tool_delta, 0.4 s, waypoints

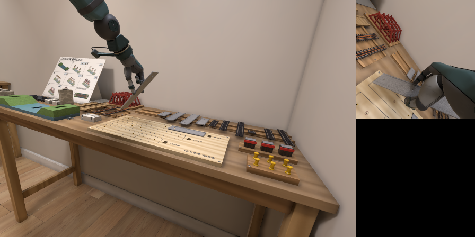R -156 83 664, 22 97 -6, 39 -3 92, 24, tips 16 20 124, 15 73 125, 6 44 68. Base. Camera 226, 2 27 96, 100 -8 0

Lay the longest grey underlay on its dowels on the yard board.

R504504546499499499485t501506499i500495499m500500499 B500500500
